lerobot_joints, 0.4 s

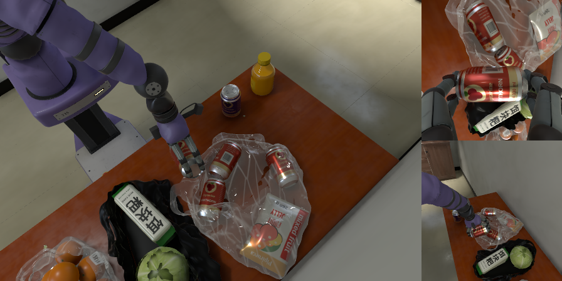R joints 1 37 30 113 -58 31 81, 552 160 881, 30 -4 -95, 94 -16 31, 108, tips 18 -62 148, 18 62 147, -18 62 147, -18 -62 147. Torso joints 532. Camera 922 28 1629, -42 25 -87, 64 76 -9
{"j1.pos": 1.2, "j2.pos": 36.5, "j3.pos": 30.1, "j4.pos": 112.8, "j5.pos": -58.2, "j6.pos": 31.0, "j7.pos": 81.4, "grip.pos": 86, "thumb_x.pos": 18.2, "thumb_y.pos": -62.3, "thumb_z.pos": 147.8, "index_x.pos": 18.4, "index_y.pos": 62.2, "index_z.pos": 147.2, "middle_x.pos": -18.4, "middle_y.pos": 62.3, "middle_z.pos": 147.2, "ring_x.pos": -18.4, "ring_y.pos": -61.9, "ring_z.pos": 147.1, "t1.pos": 532.3}

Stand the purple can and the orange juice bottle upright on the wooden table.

{"j1.pos": -7.8, "j2.pos": 42.9, "j3.pos": 28.2, "j4.pos": 100.8, "j5.pos": -60.5, "j6.pos": 50.6, "j7.pos": 76.2, "grip.pos": 74, "thumb_x.pos": 18.3, "thumb_y.pos": -29.4, "thumb_z.pos": 148.2, "index_x.pos": 18.4, "index_y.pos": 8.6, "index_z.pos": 142.7, "middle_x.pos": -18.4, "middle_y.pos": 8.7, "middle_z.pos": 142.7, "ring_x.pos": -18.4, "ring_y.pos": -7.9, "ring_z.pos": 141.9, "t1.pos": 531.6}
